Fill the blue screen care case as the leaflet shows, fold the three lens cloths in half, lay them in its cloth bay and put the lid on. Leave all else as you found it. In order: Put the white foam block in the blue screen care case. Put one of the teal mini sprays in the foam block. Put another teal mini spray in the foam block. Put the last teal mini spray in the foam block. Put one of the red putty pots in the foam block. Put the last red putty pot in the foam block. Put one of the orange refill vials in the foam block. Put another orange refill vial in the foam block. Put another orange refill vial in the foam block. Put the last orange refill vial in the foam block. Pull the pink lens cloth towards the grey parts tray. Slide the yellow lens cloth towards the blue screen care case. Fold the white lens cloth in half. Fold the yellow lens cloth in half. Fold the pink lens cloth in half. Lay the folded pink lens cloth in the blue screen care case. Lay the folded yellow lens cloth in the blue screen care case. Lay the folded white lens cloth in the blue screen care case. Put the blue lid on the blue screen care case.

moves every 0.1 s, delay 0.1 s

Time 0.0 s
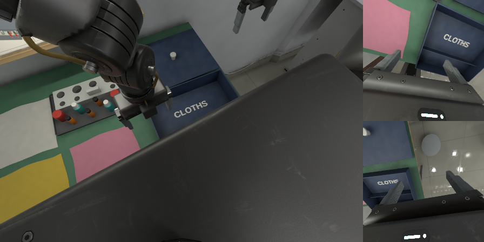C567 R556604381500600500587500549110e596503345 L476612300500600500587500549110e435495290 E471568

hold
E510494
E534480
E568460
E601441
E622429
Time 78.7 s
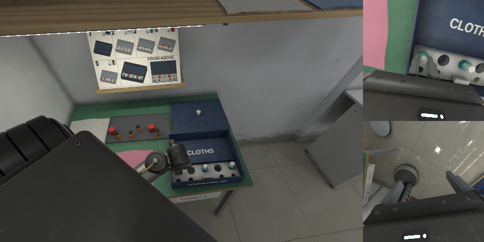C549 R653607233500600500579500438110e635507182 L494692338497597523600501509018e433644282 E538550

L500503500
hold
hold
L500500500500500500510
L500500500500500500508
hold
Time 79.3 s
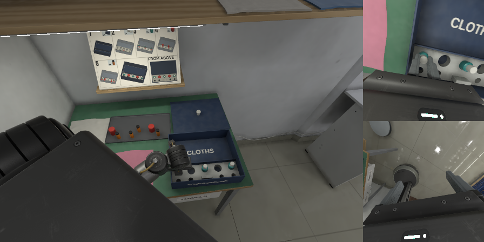C549 R653607233500600500579500438110e635507182 L494693338497597523600501509019e432644282 E538550

hold
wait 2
L500494500
L500487500
L500478500
L499474501
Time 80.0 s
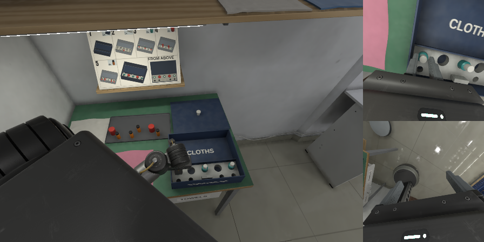C549 R653607233500600500579500438110e635507181 L494690338497597523600501509026e433644281 E538550

L494472508
L488474518500500500505
L480482531
L476491541499500500509
L472498548
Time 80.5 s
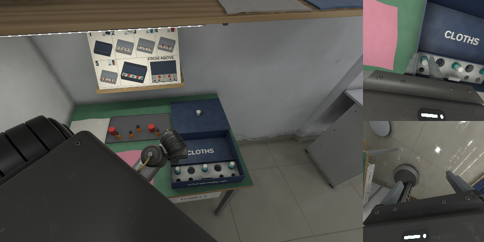C549 R653607233500600500579500438110e635507182 L489679346498597522600500509034e441645277 E538550

L472500550499500500504
L471501551499500500500
L471501550499500500504
L471501550
L471501550500500501504
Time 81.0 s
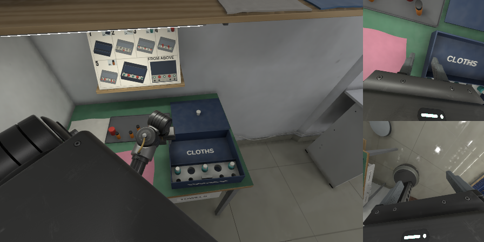C549 R653607233500600500579500438110e635507182 L476679369499598520600500509043e450645286 E538550

L471501551499500501500
L471501551499499500504
L471501550
L472501548500500500500
L475505543
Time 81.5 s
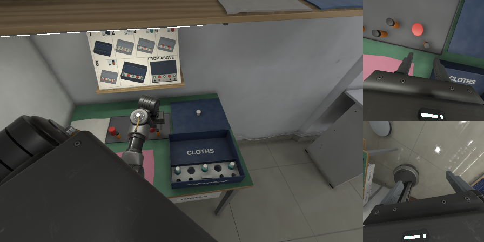C549 R653607233500600500579500438110e635507181 L462680392498598518600500509051e453641305 E538550

L478510537499500500500
L485519525
L491525516500500500503
L496527506
L498523502
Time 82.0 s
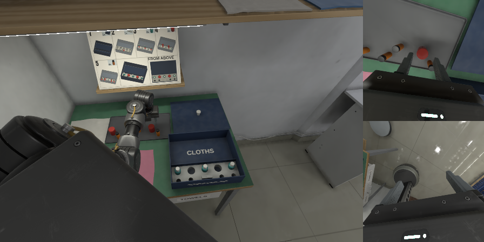C549 R653607233500600500579500438110e635507181 L455688406499599517600500509053e449635319 E538550

L500519500
L500518500e493499502
L500516500
L499514500
L500509499
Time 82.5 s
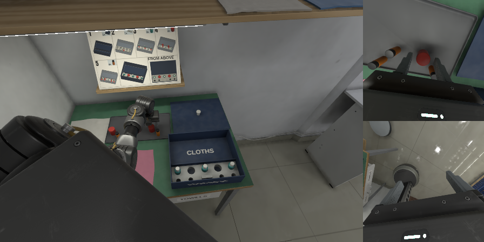C549 R653607233500600500579500438110e635507182 L455697406498599517600500509054e446634321 E538550

hold
hold
hold
hold
L500500500500500500494
hold
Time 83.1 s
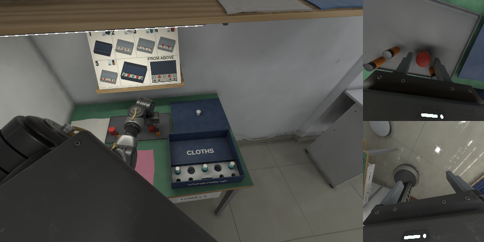C549 R653607233500600500579500438110e635507182 L454698406498598517600500509054e445634321 E538550

hold
L500500500500500500494
hold
L500500500500500500494
hold
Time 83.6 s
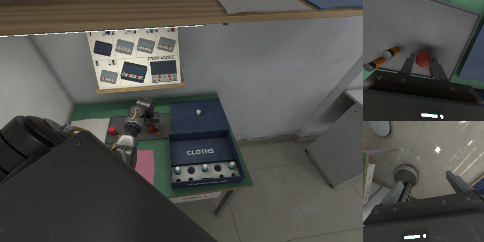C549 R653607233500600500579500438110e635507182 L455698406498599517600500509042e445634321 E538550

L500500500500500500494
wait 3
L500500500500500500494
hold
hold
L500494500
L500488500
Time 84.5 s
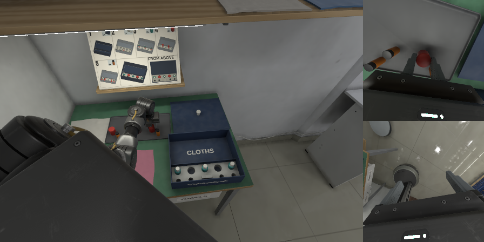C549 R653607233500600500579500438110e635507182 L455698406498598517600500509035e445634321 E538550

L500481500
L500476500
L500468500
L501462500
L504459498
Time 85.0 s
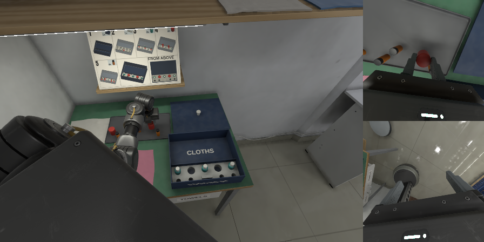C549 R653607233500600500579500438110e635507182 L455689406499598517600500509035e447635320 E538550

L510462493
L523475484
L536488475
L545498468
L547500467
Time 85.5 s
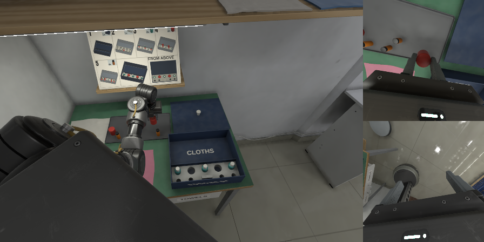C549 R653607233500600500579500438110e635506181 L462675401498598517600500509035e454637316 E538550

L547501467
L548501467499500500500
L547501467
L547501467
L547501467
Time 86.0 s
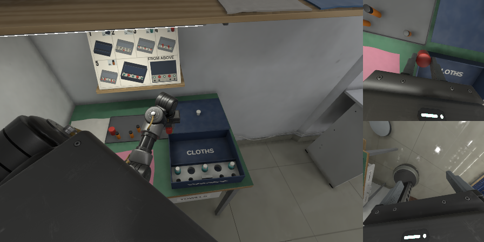C549 R653607233500600500579500438110e635507182 L484675385498599517600501509035e458640306 E538550

L548501466
L547500467500500500500
L547501467
L547501467
L547501468
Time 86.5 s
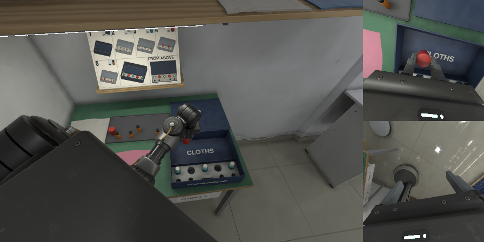C549 R653607233500600500579500438110e635507182 L507675369497598517600501509035e460641302 E538550

L548501467
L548501467499500500500
L547500467
L545500468
L541501471
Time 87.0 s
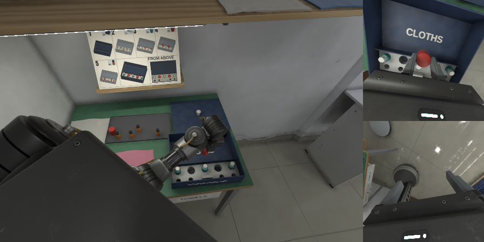C549 R653607233500600500579500438110e635507182 L529676354497599517600502509035e468640302 E538550

L535502475
L525509483
L514517490
L505522496
L501521498
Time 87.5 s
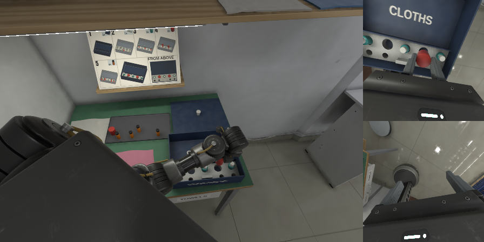C549 R653607233500600500579500438110e634507182 L543679343497599517600502509035e475638303 E538550

L500520500
L500518500
L500516500
L499513499
L499508500
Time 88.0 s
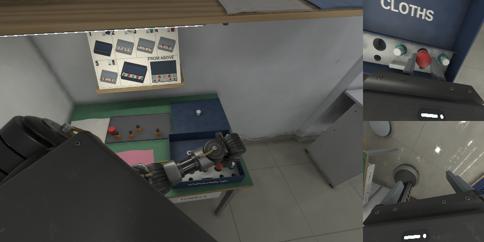C549 R653607233500600500579500438110e635507182 L544688343497599516600502509035e475638303 E538550

L499504500
hold
hold
hold
L500501500
L500502500
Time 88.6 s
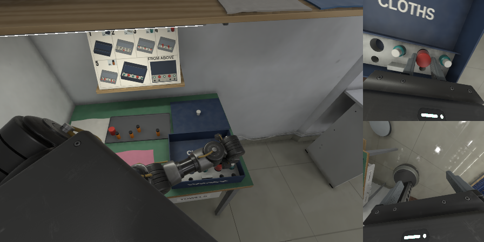C549 R653607233500600500579500438110e635507182 L544691343497599516600501509035e474639303 E538550

L500503500
L500503500
L500504500
L500504500
L500505500
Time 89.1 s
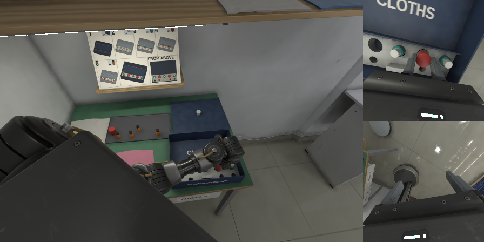C549 R653607233500600500579500438110e635507182 L544692343497599516600502509035e474638303 E538550

L500506500
L500508500
L499508500
L499508500
L500507500
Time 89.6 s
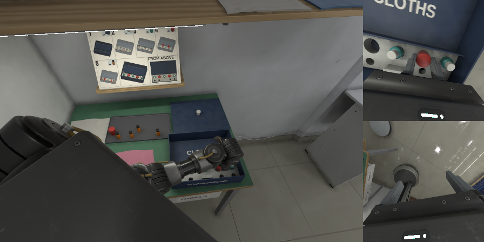C549 R653607233500600500579500438110e635507182 L544696343497599516600502509035e474638303 E538550

L500506500
L500504500
L500502500
L500501500
hold
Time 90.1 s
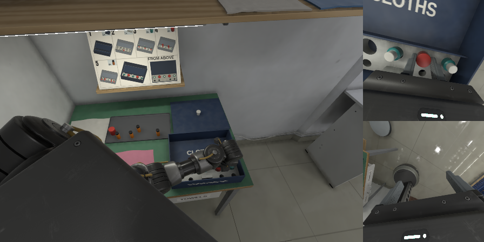C549 R653607233500600500579500438110e635507182 L544698343497599516600502509035e474638303 E538550

hold
hold
L500500500500500500510
hold
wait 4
L499494500
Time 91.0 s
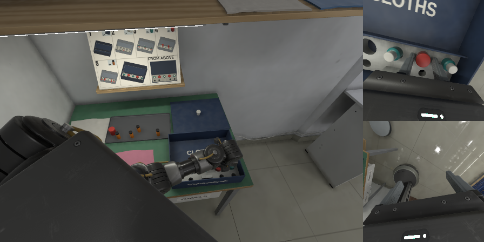C549 R653607233500600500579500438110e635507182 L544698343497599516600501509045e474638303 E538550

L499487500
L500478500
L500473500
L499470501
L497470503
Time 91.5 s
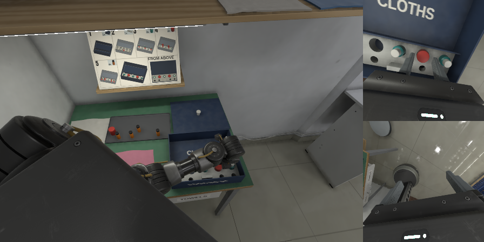C549 R653607233500600500579500438110e635507182 L544690343497599516600501509045e474638303 E538550

L489472508
L478475514e494502497
L464484519
L453493521
L447500520
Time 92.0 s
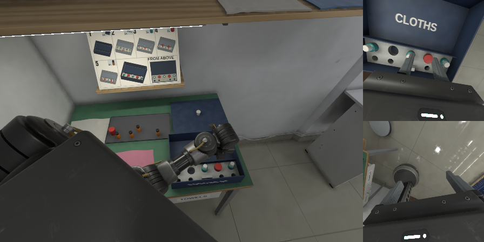C549 R653607233500600500579500438110e634507182 L534679348497599516600501509045e472640301 E538550

L445501521501500500503
L447500520
L446500521
L446500521
L446501521501500501500
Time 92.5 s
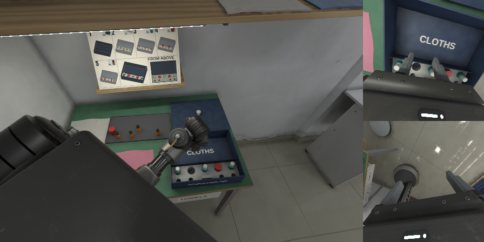C549 R653607233500600500579500438110e635507182 L509679358498599517600501509048e459643296 E538550

L447501520
L446501520
L446500521
L446501520501500500500
L447501520
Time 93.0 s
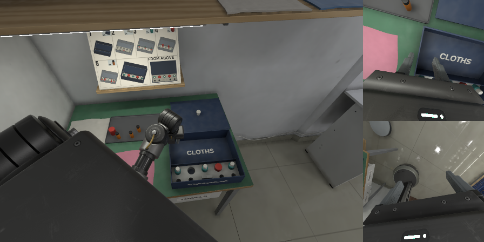C549 R653607233500600500579500438110e635507182 L484679368498598518600501509048e452644291 E538550

L446501521501499500503
L446500522
L447500521
L446500521501500501500
L447500521
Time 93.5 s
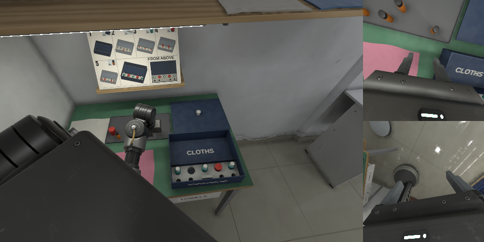C549 R653607233500600500579500438110e635507182 L458680378498598518600500509051e452644292 E538550

L446500522
L447501521
L446500521
L446500521501500500503
L446500521
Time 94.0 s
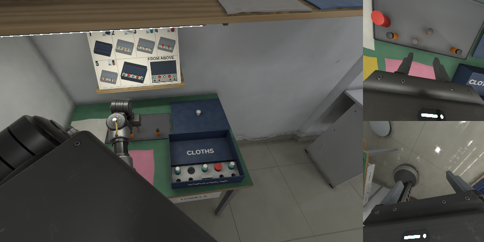C549 R653607233500600500579500438110e635507182 L433680388498598519600500509051e449642302 E538550

L446501520
L447500520
L448500520
L454504518
L460510515501500501500
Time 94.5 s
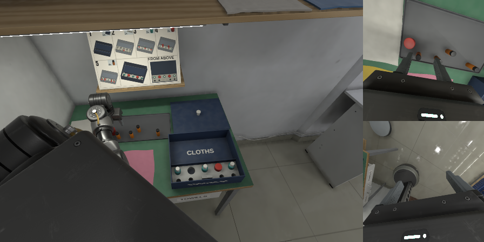C549 R653607233500600500579500438110e635507182 L408680398498598520600500509054e440637315 E538550

L472519510
L483526506
L493527502e486497500
L498523501
L499519500
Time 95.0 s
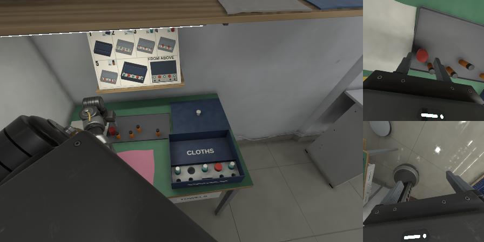C549 R653607233500600500579500438110e635507181 L398690401498598520600500509054e430633320 E538550

L500518500
L500516500
L501513499
L500508499
hold
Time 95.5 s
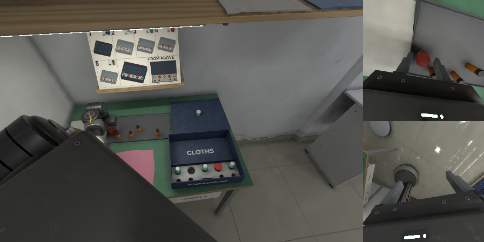C549 R653607233500600500579500438110e635507181 L398698401498598521600501509054e428632319 E538550

hold
hold
L500500500500500500494
hold
hold
L500500500500500500494
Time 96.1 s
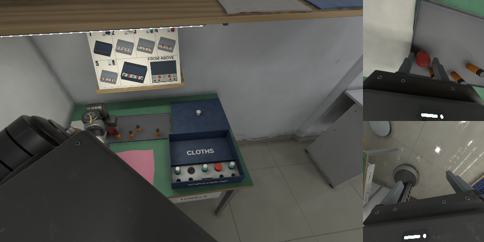C549 R653607233500600500579500438110e635507182 L398698401498598521600501509048e427632319 E538550

hold
L500500500500500500494
hold
L500500500500500500494
hold
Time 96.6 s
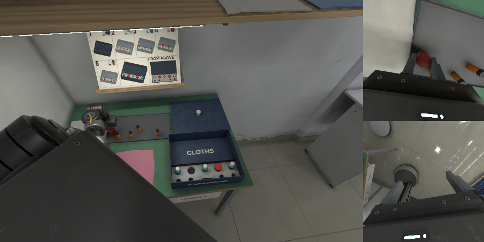C549 R653607233500600500579500438110e635507182 L398698401498598521600501509035e427632319 E538550

hold
L500500500500500500504
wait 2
L500494500
L500488500
L500481500
L500477500
L500469500
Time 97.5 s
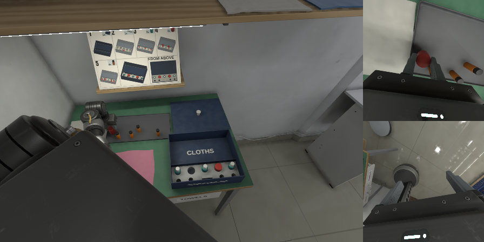C549 R653607233500600500579500438110e635507181 L398695401498598521600501509035e428633319 E538550

L501463500
L504459498
L510462495
L523474488
L537487481
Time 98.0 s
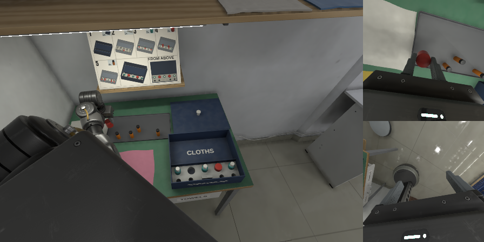C549 R653607233500600500579500438110e635507181 L399678400498598521600501509035e433633320 E538550

L547497475
L550500473
L551501472
L550502472
L550501473
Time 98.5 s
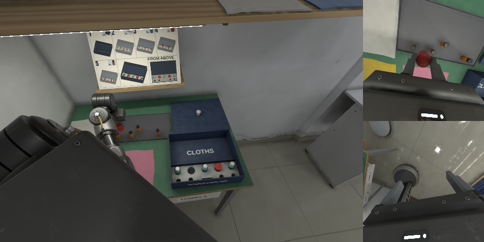C549 R653607233500600500579500438110e635507182 L419675390497598521600501509035e447640308 E538550

L550501473
L550501473
L550502473
L551501473e511504471
L550501473
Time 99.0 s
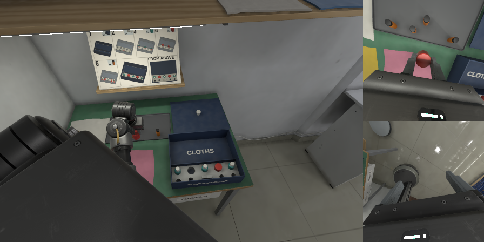C549 R653607233500600500579500438110e635507182 L443675377497598521600501509035e454644292 E538550

L550501473
L550502473
L551501473
L550501473
L550501473499500499500
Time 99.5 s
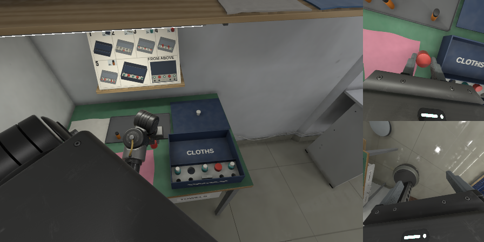C549 R653607233500600500579500438110e635507182 L467675364497598521600501509035e454645281 E538550

L550501474
L550501474
L550501474e503500502
L550502473e507500504
L548501474
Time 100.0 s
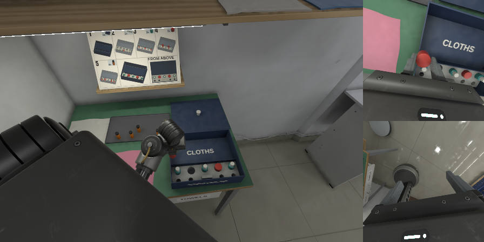C549 R653607233500600500579500438110e635507182 L490676351497598520600501509035e452646279 E538550

L543501477
L536503481
L525511487
L515519493
L505522498
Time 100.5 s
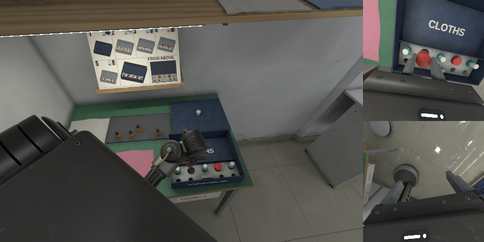C549 R653607233500600500579500438110e635507182 L509677340497598520600501509035e455645283 E538550

L501521500
L499519500500500500500
L499518500
L500516500
L500513500
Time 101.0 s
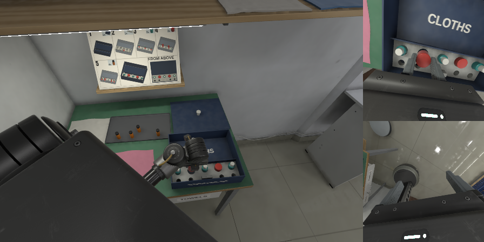C549 R653607233500600500579500438110e635507182 L510687340497598520600501509035e450645286 E538550

L500508500
hold
hold
hold
L500501500
L500503500
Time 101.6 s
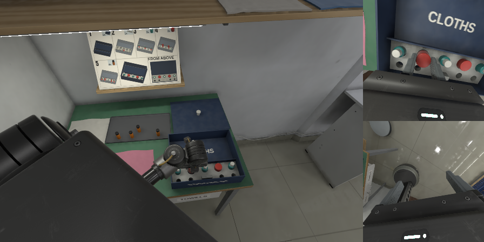C549 R653607233500600500579500438110e635507182 L510691340497598520600501509035e448645288 E538550

L500504500
L500504500
L500504500
L499504500
L499505500
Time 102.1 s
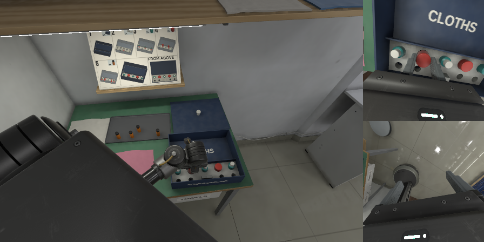C549 R653607233500600500579500438110e635507182 L510692340497598520600501509035e448645289 E538550

L500506500
L500507500
L500508500
L500508500
L500507500
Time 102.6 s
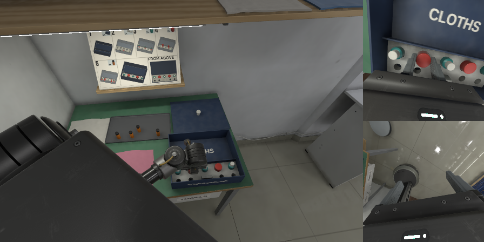C549 R653607233500600500579500438110e635507182 L510695340497598520600501509035e446644291 E538550

L500506500
L500505500
hold
hold
hold
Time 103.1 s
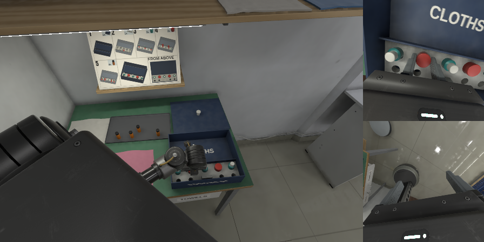C549 R653607233500600500579500438110e635507182 L510698340497598520600501509035e445644292 E538550

L500500500500500500510
hold
hold
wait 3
L500494500
L500487500
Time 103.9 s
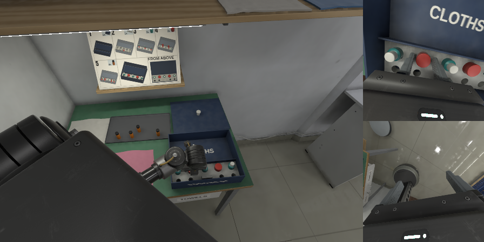C549 R653607233500600500579500438110e635507182 L510698340497598520600501509045e445644292 E538550

L500477499
L500472499
L499469501
L497469504e519502485
L490472513e519501488
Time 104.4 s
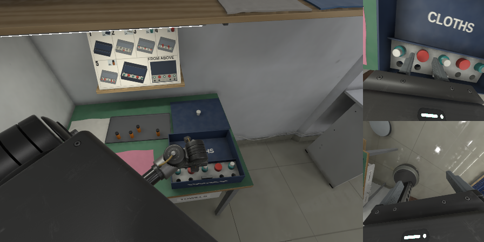C549 R653607233500600500579500438110e635507182 L510688340498598520600501509045e449645287 E538550

L482476523499500500500e517500493
L473486534e511499502
L467494541499500500497
L463500545499500500500
L463501546499500500500
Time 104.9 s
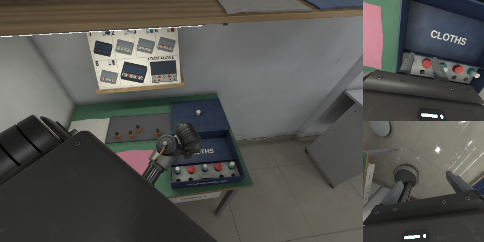C549 R653607233500600500579500438110e635507182 L501679351498598519600500509045e457645284 E538550

L463502547
L463501547499500500500
L463501547
L463501546499499500497
L463501546499499501500
